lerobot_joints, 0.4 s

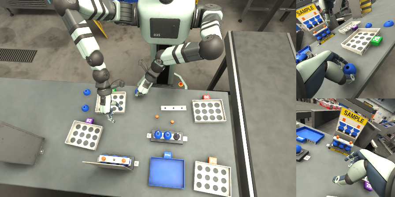R joints 141 36 25 113 22 10 1, 559 -197 1004, 11 40 -91, 96 -27 0, 38, tips 12 4 104, 13 74 105, 6 36 62, -8 33 55. L joints 111 -1 61 119 40 35 15, 375 -126 904, -13 -39 -91, -96 27 2, 23, tips 13 -15 104, 12 -64 105, 5 -37 56, -8 -35 50. Torso joints 731. Base. Camera 828 13 1771, -43 -8 -90, -10 99 -4
{"right_j1.pos": 140.8, "right_j2.pos": 36.3, "right_j3.pos": 25.4, "right_j4.pos": 113.3, "right_j5.pos": 22.4, "right_j6.pos": 9.9, "right_j7.pos": 0.9, "right_grip.pos": 48, "right_thumb_x.pos": 12.5, "right_thumb_y.pos": 4.0, "right_thumb_z.pos": 104.4, "right_index_x.pos": 12.8, "right_index_y.pos": 74.1, "right_index_z.pos": 105.1, "right_middle_x.pos": 5.5, "right_middle_y.pos": 36.2, "right_middle_z.pos": 62.4, "right_ring_x.pos": -8.3, "right_ring_y.pos": 33.5, "right_ring_z.pos": 55.2, "left_j1.pos": 110.9, "left_j2.pos": -0.9, "left_j3.pos": 61.3, "left_j4.pos": 119.0, "left_j5.pos": 39.9, "left_j6.pos": 34.6, "left_j7.pos": 15.2, "left_grip.pos": 28, "left_thumb_x.pos": 13.0, "left_thumb_y.pos": -15.0, "left_thumb_z.pos": 104.1, "left_index_x.pos": 12.5, "left_index_y.pos": -63.6, "left_index_z.pos": 104.9, "left_middle_x.pos": 5.2, "left_middle_y.pos": -37.0, "left_middle_z.pos": 56.3, "left_ring_x.pos": -8.3, "left_ring_y.pos": -35.1, "left_ring_z.pos": 49.6, "t1.pos": 731.3, "forward.pos": 0.0, "left.pos": 0.0, "turn_left.pos": 0.0}

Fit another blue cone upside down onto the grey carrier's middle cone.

{"right_j1.pos": 141.3, "right_j2.pos": 37.8, "right_j3.pos": 24.3, "right_j4.pos": 113.9, "right_j5.pos": 22.1, "right_j6.pos": 10.3, "right_j7.pos": -0.1, "right_grip.pos": 48, "right_thumb_x.pos": 13.2, "right_thumb_y.pos": 4.4, "right_thumb_z.pos": 104.3, "right_index_x.pos": 12.8, "right_index_y.pos": 73.5, "right_index_z.pos": 105.1, "right_middle_x.pos": 5.5, "right_middle_y.pos": 36.6, "right_middle_z.pos": 62.0, "right_ring_x.pos": -8.3, "right_ring_y.pos": 33.4, "right_ring_z.pos": 54.7, "left_j1.pos": 112.1, "left_j2.pos": -0.5, "left_j3.pos": 62.1, "left_j4.pos": 119.5, "left_j5.pos": 40.9, "left_j6.pos": 33.6, "left_j7.pos": 16.5, "left_grip.pos": 10, "left_thumb_x.pos": 13.4, "left_thumb_y.pos": -19.1, "left_thumb_z.pos": 103.5, "left_index_x.pos": 13.3, "left_index_y.pos": -59.6, "left_index_z.pos": 104.4, "left_middle_x.pos": 5.2, "left_middle_y.pos": -37.0, "left_middle_z.pos": 56.5, "left_ring_x.pos": -8.3, "left_ring_y.pos": -34.6, "left_ring_z.pos": 49.9, "t1.pos": 731.4, "forward.pos": 0.0, "left.pos": 0.0, "turn_left.pos": 0.0}
